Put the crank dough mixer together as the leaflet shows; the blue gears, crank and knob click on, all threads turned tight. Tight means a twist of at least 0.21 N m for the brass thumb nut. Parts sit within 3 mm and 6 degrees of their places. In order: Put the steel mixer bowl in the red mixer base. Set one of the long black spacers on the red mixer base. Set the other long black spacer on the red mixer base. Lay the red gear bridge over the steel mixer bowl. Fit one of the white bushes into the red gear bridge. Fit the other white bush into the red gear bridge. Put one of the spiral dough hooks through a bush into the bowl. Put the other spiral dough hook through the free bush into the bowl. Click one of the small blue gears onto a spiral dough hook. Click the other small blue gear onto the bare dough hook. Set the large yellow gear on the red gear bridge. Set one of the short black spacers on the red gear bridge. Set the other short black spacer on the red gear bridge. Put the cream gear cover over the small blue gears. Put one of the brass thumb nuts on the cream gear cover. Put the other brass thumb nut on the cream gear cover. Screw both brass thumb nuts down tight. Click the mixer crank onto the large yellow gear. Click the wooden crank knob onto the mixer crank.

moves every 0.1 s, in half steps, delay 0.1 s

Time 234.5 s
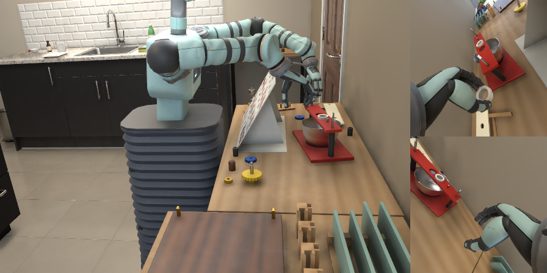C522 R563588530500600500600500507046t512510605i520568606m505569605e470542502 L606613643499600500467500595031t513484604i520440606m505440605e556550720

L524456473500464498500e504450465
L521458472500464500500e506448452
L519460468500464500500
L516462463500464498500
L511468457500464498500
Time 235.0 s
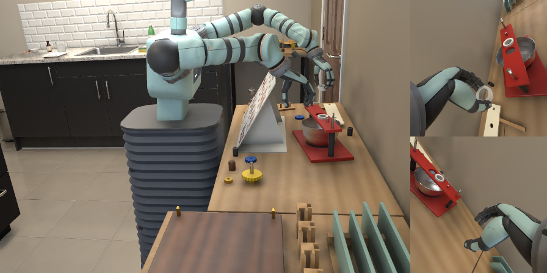C522 R563588530500600500600500507046t512510605i520568606m505569605e470541502 L613603634499600500437500578031t513484604i520440606m505440605e557536710

L504474453500464500500
L495482450500464500500
L489492449500464500500e487462417
L483498450500464498500
L478504453500464498500
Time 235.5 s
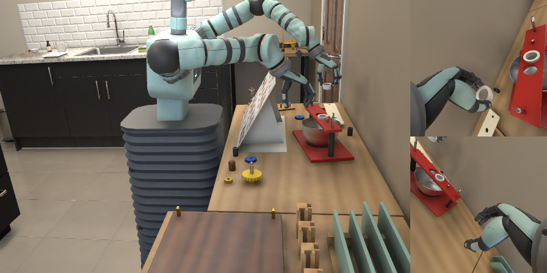C522 R563588529500600500600500507046t512510605i520568606m505569605e470542502 L613599620499600500415499553031t513484604i520440606m505440605e555524691

L474510456500464500500
L474514458500464500500e485502427
L475514460500464498500e487510435
L472516458500464498500e484514434
L470516459500464500500
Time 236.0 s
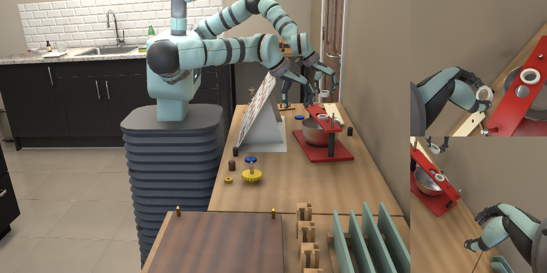C522 R563588529500600500600500507046t512510605i520568606m505569605e470542502 L607603608500600500402500521031t513484604i520440606m505440605e550521670

L470514459500464500500e485526438
L473514462498466500500e491534447
L478516469498472498500e495536460
L484518478500480498500e503542469
L490520488500488500500e505536483
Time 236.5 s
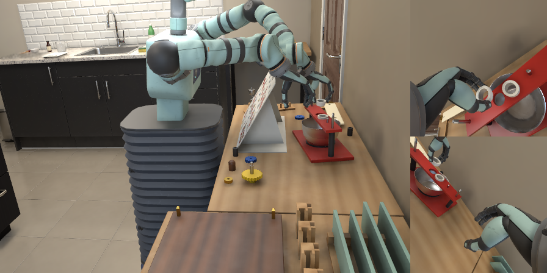C522 R563588529500600500600500507046t512510605i520568606m505569605e470542502 L600608597500600500400500491031t513484604i520440606m505440605e547527655

L493520495e509532492
L496510501t500489498m500505499
hold
hold
hold
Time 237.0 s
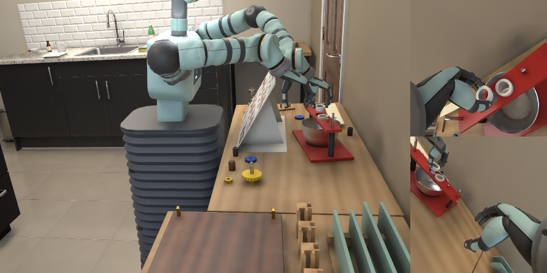C522 R563588529500600500600500507046t512510605i520568606m505569605e470542502 L600612595500600500401500487031t512484604i520440606m505440605e548533653

hold
hold
hold
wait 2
L499508504
Re502504498 L499520504e508524501
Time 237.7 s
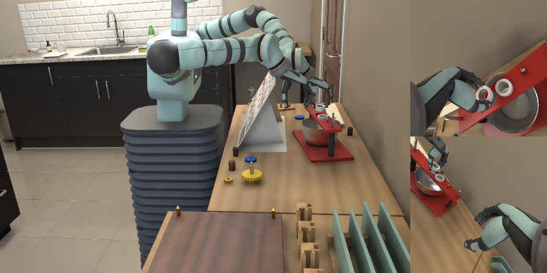C522 R563588529500600500600500507046t512510605i520568606m505569605e470542502 L600612595500600500401500487031t512484604i520440606m505440605e548533653

L498518502e511528504
L498510502e509522505
L498508502
L498508502
L498506502
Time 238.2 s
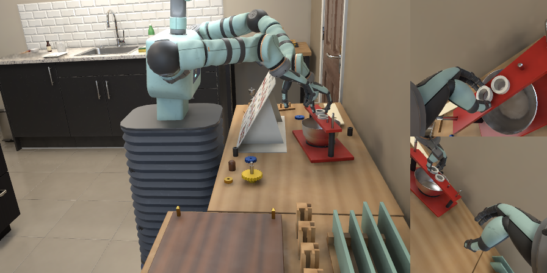C522 R563588530500600500600500507046t512510605i520568606m505569605e470542501 L600617595500600500401500487031t512484604i520440606m505440605e550537654

L497506505
L497502505
hold
hold
Lt500494499i500503499m500503499
L498496502t500499500i500501500m500501500
